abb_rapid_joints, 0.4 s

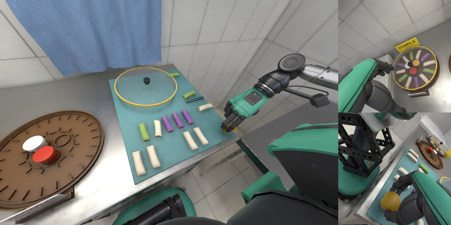R joints 82 120 -76 127 134 -81 -95, 268 -373 64, -1 0 -100, -9 100 0, 38, tips 15 20 125, 24 72 126, 6 73 126, -9 40 58, -21 40 53. L joints 120 109 -57 119 91 -102 27, 337 480 299, 0 0 -100, -94 -33 0, 96, tips 15 12 123, 21 -106 124, 4 -106 125, -13 -107 122, -28 -104 102. Torso joints 155. Base. Head -26 38. Camera 180 -38 387, 53 -34 -77, -43 -90 11
T_ROB_R: MoveAbsJ [82.0,120.1,-75.6,126.5,133.6,-80.8,-94.7], vmax, fine, tool0;
T_ROB_R: g_MoveTo 37.8;
T_ROB_R: Set_thumb [15.2,19.8,124.6];
T_ROB_R: Set_index [23.7,72.3,126.0];
T_ROB_R: Set_middle [6.1,72.9,125.5];
T_ROB_R: Set_ring [-9.5,40.5,58.0];
T_ROB_R: Set_little [-21.2,40.0,52.7];
T_ROB_L: MoveAbsJ [120.4,108.5,-57.2,119.3,90.9,-102.2,27.1], vmax, fine, tool0;
T_ROB_L: g_MoveTo 96.0;
T_ROB_L: Set_thumb [15.1,12.0,123.1];
T_ROB_L: Set_index [21.1,-105.7,124.2];
T_ROB_L: Set_middle [4.0,-106.2,125.3];
T_ROB_L: Set_ring [-12.5,-106.9,121.5];
T_ROB_L: Set_little [-28.1,-104.4,102.2];
Set_torso [154.8];
Set_base [0.0,0.0,0.0];
Set_head [-26.0,38.5];

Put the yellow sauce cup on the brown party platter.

T_ROB_R: MoveAbsJ [81.9,118.9,-74.7,127.0,133.6,-80.1,-92.5], vmax, fine, tool0;
T_ROB_R: g_MoveTo 22.9;
T_ROB_R: Set_thumb [15.2,31.8,121.6];
T_ROB_R: Set_index [22.7,65.7,124.8];
T_ROB_R: Set_middle [6.1,68.0,124.2];
T_ROB_R: Set_ring [-10.5,42.0,56.1];
T_ROB_R: Set_little [-21.0,40.6,51.9];
Set_base [0.2,0.0,0.0];
